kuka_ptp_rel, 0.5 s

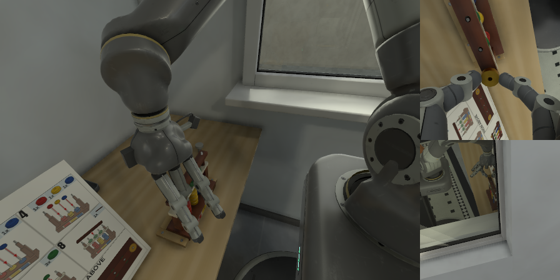R joints 65 41 81 135 -72 61 -123, 425 24 175, 0 0 -100, -94 35 0, 24, tips 0 -24 176, 30 120 161, 0 23 178, -30 123 158. Torso joints 721. Base. Camera 216 230 511, 36 -72 -59, -91 -42 -5

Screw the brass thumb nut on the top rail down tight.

PTP_REL {A1 -0.25, A2 -1.07, A3 -0.54, A4 0.11, A5 1.21, A6 -1.05, A7 7.42}
GRIP(6.0)
SET_thumb({thumb_x 0.0, thumb_y 9.3, thumb_z -3.9})
SET_index({index_x 0.0, index_y -12.2, index_z 10.2})
SET_middle({middle_x 0.0, middle_y -21.1, middle_z -8.7})
SET_ring({ring_x 0.0, ring_y -11.2, ring_z 8.8})
